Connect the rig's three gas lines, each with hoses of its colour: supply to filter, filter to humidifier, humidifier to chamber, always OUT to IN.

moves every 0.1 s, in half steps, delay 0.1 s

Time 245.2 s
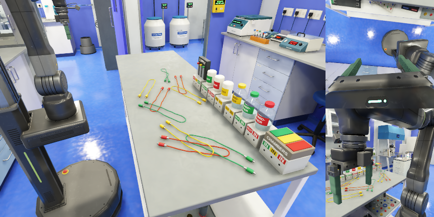C532 R358554549500600500544500410110e364484457

hold
B501496500
B504486500
R503498497 B508473500
B511460500
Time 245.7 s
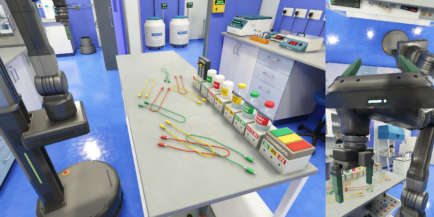C532 R360554547500600500544500410110e365484456

B513450500
B515444500
B516442500
B515444500
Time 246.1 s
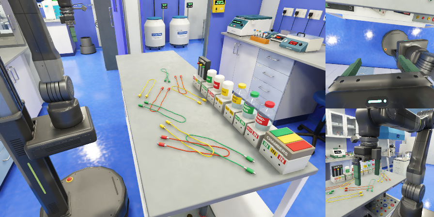C532 R376554528500600500544500410110e379484439

B514449500
B512456500
B509466500
B506479500
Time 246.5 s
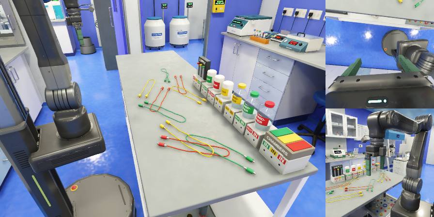C532 R391554512500600500544500410110e395484422

hold
hold
hold
hold
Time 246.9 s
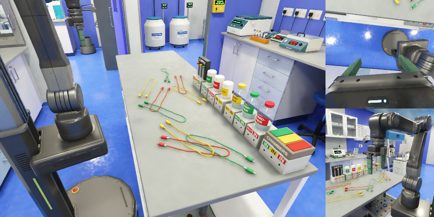C532 R393554510500600500544500410110e399484418

hold
R525504499501500498460
R549510501501502496460
R572516502504504495460
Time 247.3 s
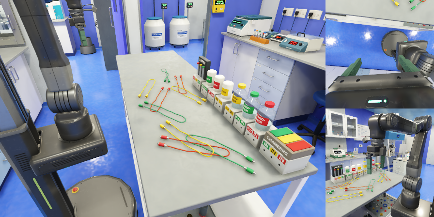C532 R396555510501600500544500410110e398484418

R589520500505504491500
R606524501505504489500
R614526501505504489460
R618526502506504487460
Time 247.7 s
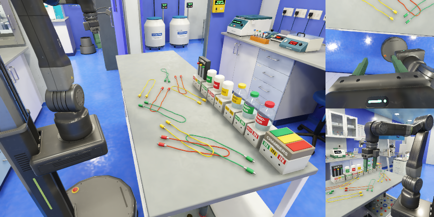C532 R417559510507600503541500409060e397484419

R620526502506504487475
R619526498504506487500
R619526492504506487500
R618526485506504487500
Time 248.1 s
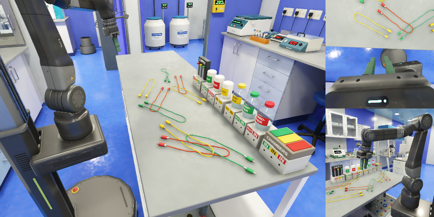C532 R442565510515599506538500407026e396483425

R617524475506504487500
R614524465504504487500
R610524456503504488500
R604524446503506488500
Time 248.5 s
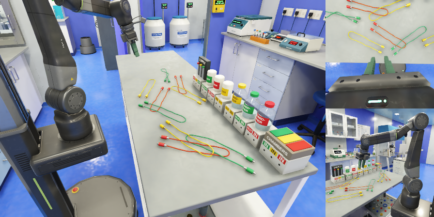C532 R467571504524597509535500406026e398483431

R601522437503506488500
R598522432503504488500
R595520429503504488500
R593520428503504488500
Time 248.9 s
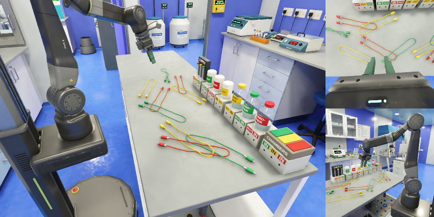C532 R489576491531594511532500405026e402484434

R593520426503504490500
R593520426503504490500
R591520428501504488500
R588520431501504488500
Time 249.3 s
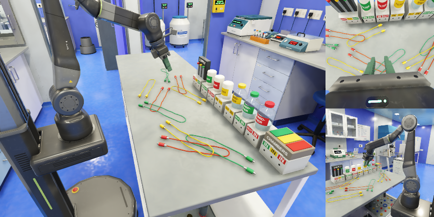C532 R510580475538592512529501404026e410484437

R582518436503504490500
R567514446502504492500
R551510460500502494500
R532506474499502496500
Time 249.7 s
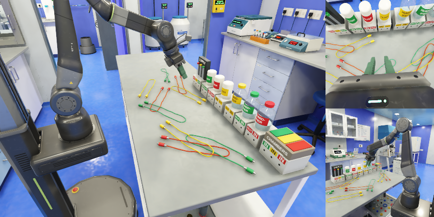C532 R526584462544589513527501404026e420486438

R519502485
R508500492501500498500
hold
hold
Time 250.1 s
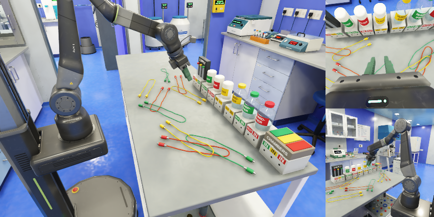C532 R530585459545588513527500404026e424487438

hold
hold
hold
R496498499
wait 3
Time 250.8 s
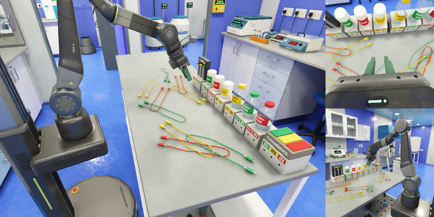C532 R530585459545588513527500404026e424487438

R506510510500514500500
R515522519500528500500
R525536528500540500500
R532544534501552498500
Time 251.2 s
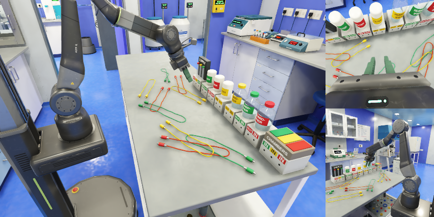C532 R532588462546589506513500401026e427488440

R536552541501560498500
R538558544500566500500
R539560546500570500500
R537558546501570498500
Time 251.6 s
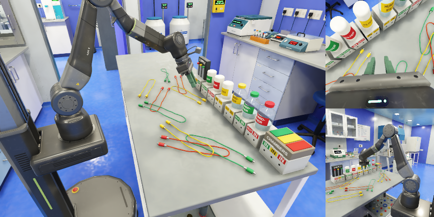C532 R541600471543589484467499406026e441496452

R534558543501566498500
R530558540501560498500
R522554531501546498500
R515548521500532500500
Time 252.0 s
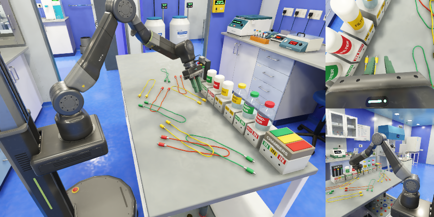C532 R548614480532588466427500431026e457511468

R508532508500518500500
R501520502
R498508499502500499500
R498504499
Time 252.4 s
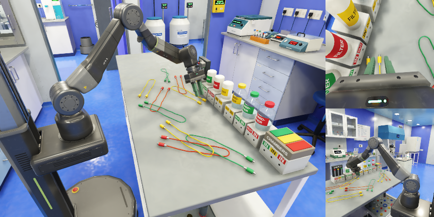C532 R550620482528588462420500440026e463519473

hold
R500500500500500500500
hold
hold
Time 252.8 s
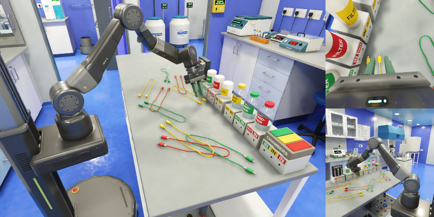C532 R550621482528588462420500440026e463519473

R498512499500504500500
R500528500500510500500
R501538502500510500500
R500538500500506500500
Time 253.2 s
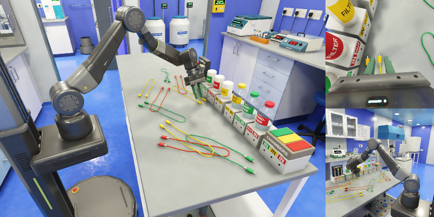C532 R550625483526588461417500444026e465522474

R498530499500504500500
R498522499
R498514499
R498506499
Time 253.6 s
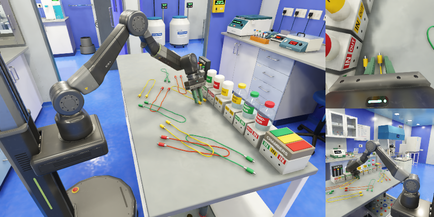C532 R550632483525588460416500446026e467526476

hold
R499500498500500500474
hold
hold
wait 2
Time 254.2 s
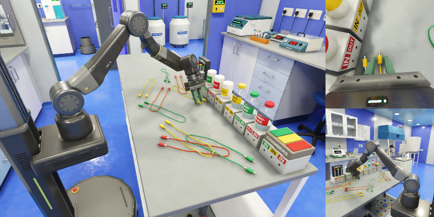C532 R550632483525588460416500446026e468526476

hold
hold
hold
R498476499
R499452498
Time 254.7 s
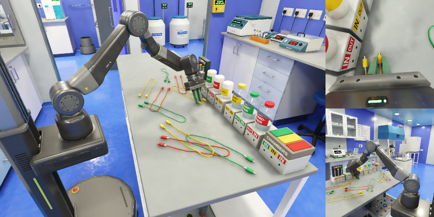C532 R550632483525588460416500446012e468526476

R503430490501494498500
R506424477500484500500
R515434448500462500500
R525456420500442500500
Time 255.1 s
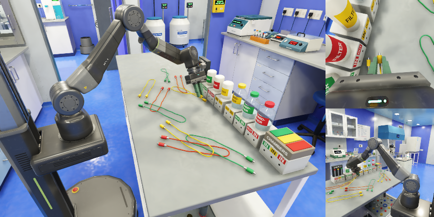C532 R551619481528588462419500441012e463519472

R529476404500432500500
R529490404500432500500
R527494410500432500500
R524496413500434500500
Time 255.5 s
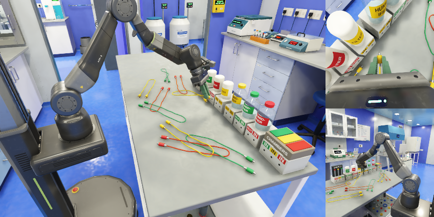C532 R557613462542588479455500411012e460509456

R521500419500438500500
R521502425498444499500
R523510434498448499500
R524524444500454500500
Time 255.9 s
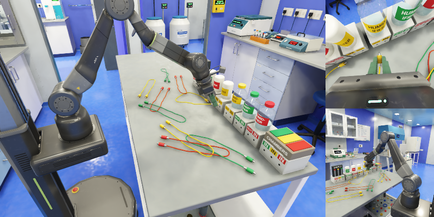C532 R563613444547588500500500400012e461506443

R521534460500466500500
R516536482500480500500
R509528496
R504516501498498499500
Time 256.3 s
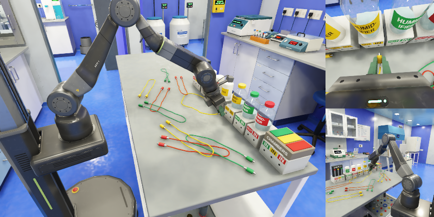C532 R568620435545588512525501403012e468511435

R499508502
hold
hold
hold
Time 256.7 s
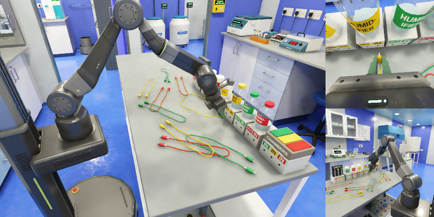C532 R569623435545588512526500403012e470513436

R498498499
R501500502
R511504505
R519506507500498500500
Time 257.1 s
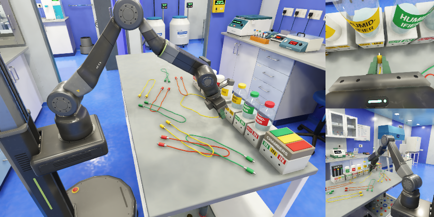C532 R569623435545588512526500403012e470513436

R519508507
R513510506
R509510505
R506508502
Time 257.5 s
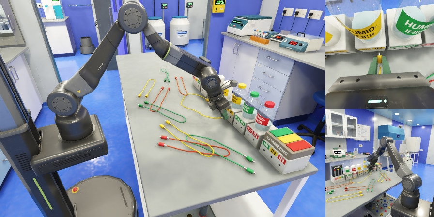C532 R573625436545588512527500404012e473516437

R506506502
R506502502
R507498504501500498500
R507496504
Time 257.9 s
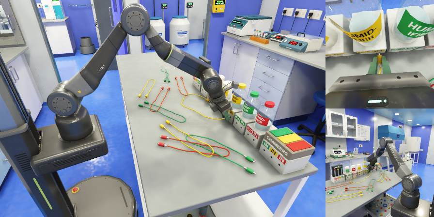C532 R575627437545588512527500404012e475518437

R510496503
R513496504501500496500
R517496505
R519496505
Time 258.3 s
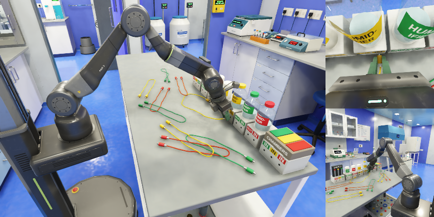C532 R575627437544589513527500404012e476519437

R521498506502500494500
R523498506
hold
hold
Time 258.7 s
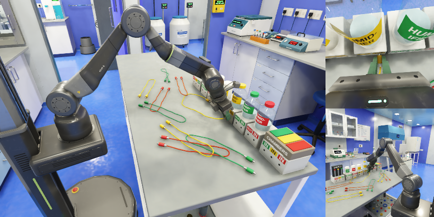C532 R576627437544589513527501404012e476519437

R526498505501500490500
R529498506
hold
R529498508
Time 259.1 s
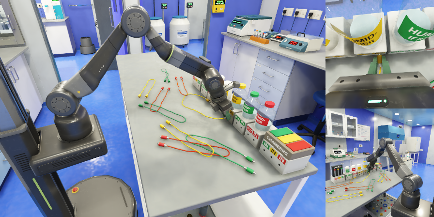C532 R576627437544589513527501404012e477520437

R529498508501502490500
hold
hold
R508498502501500496500
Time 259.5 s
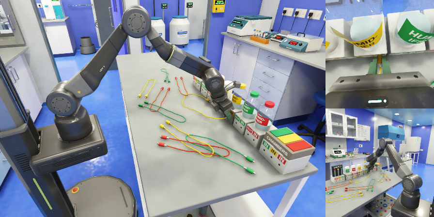C532 R577627437545588513527500404012e477520437

R496500499501500498500
R494500498500500500500
hold
hold
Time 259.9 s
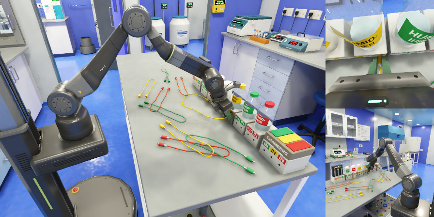C532 R577627437545588513527500404012e476519437

R496500499500500500514
hold
hold
hold
R496494501
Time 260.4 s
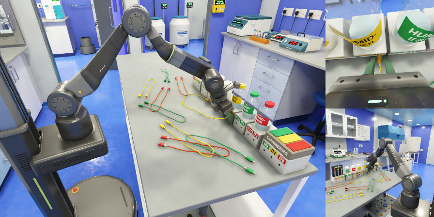C532 R577627437545588513527501404026e476519437

R488476499
R479458500500502500500
R472448519500508500500
R466452547500516500489
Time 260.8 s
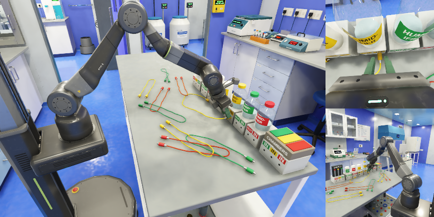C532 R574621437545588512525501403026e473516437

R464466577498526499500
R467482597498534499500
R470494608500536500500
R470498608502536501500
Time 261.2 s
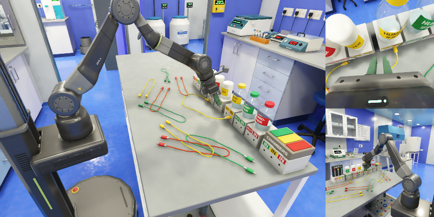C532 R567615455547588502505500400015e465510446

R470498606500536500500
R468498605500538500500
R468500605501538498500
R470500606502536499500
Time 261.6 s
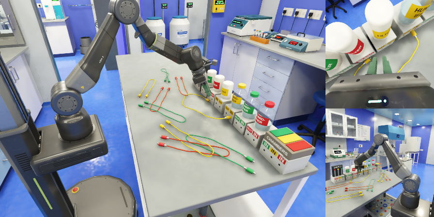C532 R560615479546588489477499403015e461512460

R472502600502534501500
R472502592500532500500
R478510573500526500500
R483516553500518500500
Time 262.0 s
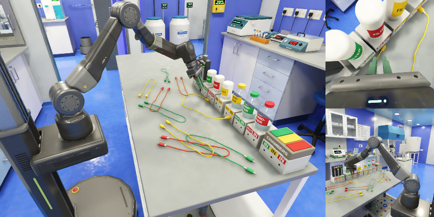C532 R555616500542588478454500411015e460518475

R490516528502510501500
R494514513
R498508501500502500500
R498504499
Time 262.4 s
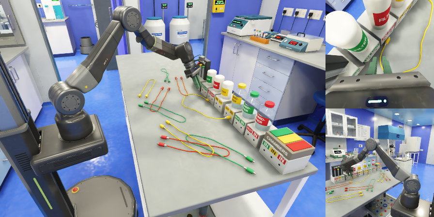C532 R553620506540588475448500415015e460522480

hold
hold
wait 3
R501498496
hold
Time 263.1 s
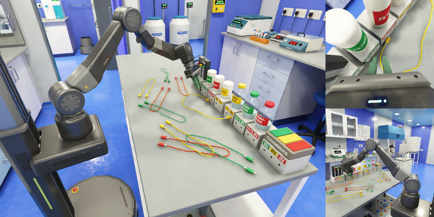C532 R553620506540588475447500415015e460523481

hold
hold
R499514498501496498500
R499532498501494498500
R499542498502494501500
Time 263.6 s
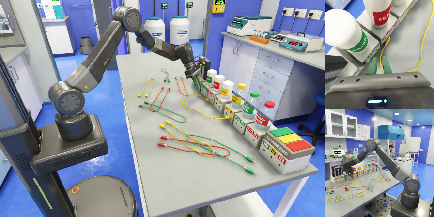C532 R553621506540588476448500414015e461523481

R499542498
R499534498500498500500
R499526498
R498514499
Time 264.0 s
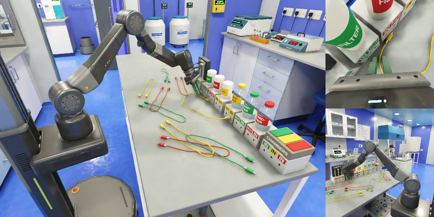C532 R553630506541588477451500413015e463526482

R498508499
hold
hold
R499500498500498500496
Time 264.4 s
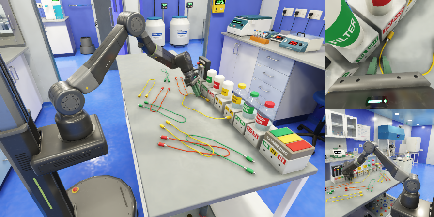C532 R553633506541588477451500413015e464527483

hold
hold
hold
R499500498500500500497
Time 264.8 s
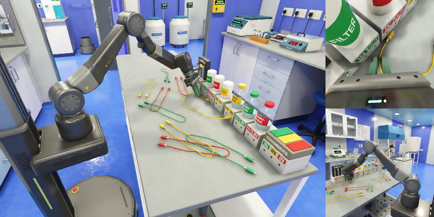C532 R553633506541588477452500412011e464527483

hold
R499500498500500500497
hold
hold
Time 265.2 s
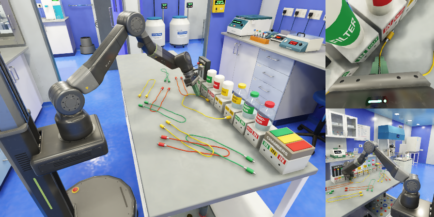C532 R553633506541588477452500412003e464527483

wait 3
R491496493
R482494489
R469492485
R459494482
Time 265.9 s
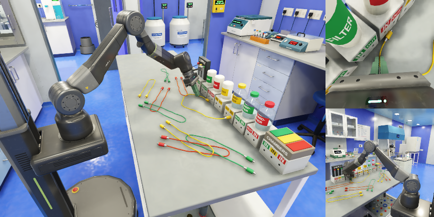C532 R551632505541588477452500412003e463526482

R454496479
R453498476
R458500480
R469502485
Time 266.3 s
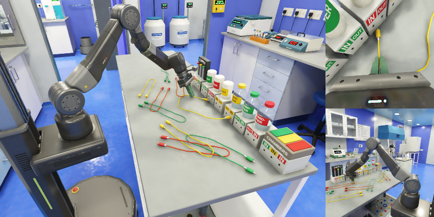C532 R542632500541588477452500412003e458519480

R480502490
R487502494
R493500496
hold
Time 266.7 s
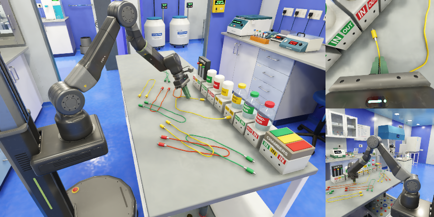C532 R537632498541588477452500412003e456517479

hold
hold
R499500498500502500523
hold
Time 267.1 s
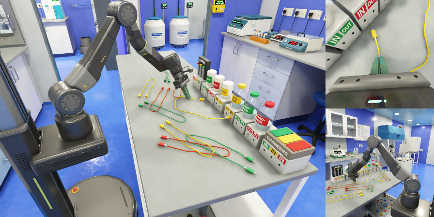C532 R537632498541588477452500412003e456517479

R500498500
hold
hold
hold
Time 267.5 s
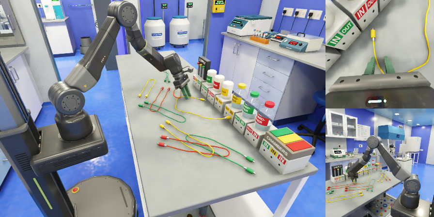C532 R537632498541588477451500413026e456517479

R499486498
R499466498
R503442497500498500500
R515424492500494500500
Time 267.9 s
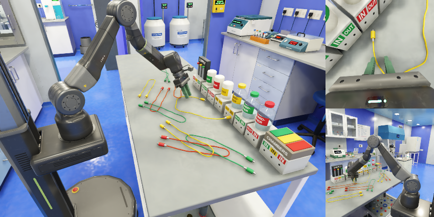C532 R537629498541588477451500413026e455516478

R538432482500486500500
R570458474500476500500
R577488470500474500500
R563512474501480498500
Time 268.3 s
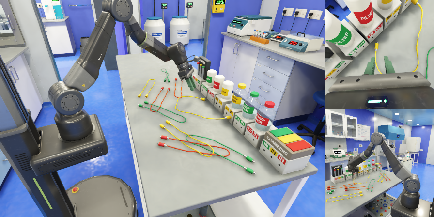C532 R546616495543588481461500408026e454511472

R538520484501486498500
R517520492
R503514497
R498508499
